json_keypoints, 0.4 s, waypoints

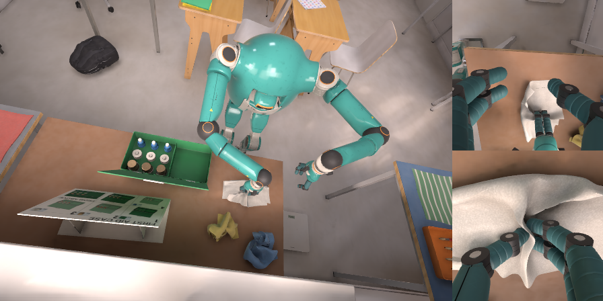R 543 2 18, -1 0 -100, -6 100 0, 0, tips 0 -7 146, 12 7 147, -12 8 147. L 494 206 179, 0 0 -100, 100 0 0, 46, tips 0 32 145, 12 -31 147, -12 -31 146. Base. Camera 846 -265 1028, -45 12 -89, -11 98 18
{"right": {"points": [544.3, 2.7, 138.5, 543.9, -7.8, 18.5, 542.8, 12.1, 18.5], "thumb": [0.0, -6.7, 146.0], "index": [11.5, 7.0, 147.5], "middle": [-11.5, 8.0, 147.0]}, "left": {"points": [494.1, 205.4, 298.9, 526.5, 205.9, 178.7, 460.7, 205.9, 179.0], "thumb": [0.0, 31.9, 145.3], "index": [11.5, -31.1, 146.6], "middle": [-11.5, -30.9, 146.3]}, "base": [0.0, 0.0, 0.000]}

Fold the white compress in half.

{"right": {"points": [544.8, 1.7, 133.8, 544.0, -9.5, 13.9, 542.9, 10.4, 13.7], "thumb": [0.0, 10.9, 136.7], "index": [11.5, -8.1, 140.5], "middle": [-11.5, -5.0, 140.6]}, "left": {"index": [11.5, -31.2, 146.6], "middle": [-11.5, -31.0, 146.3]}, "base": [0.0, -0.1, 0.000]}
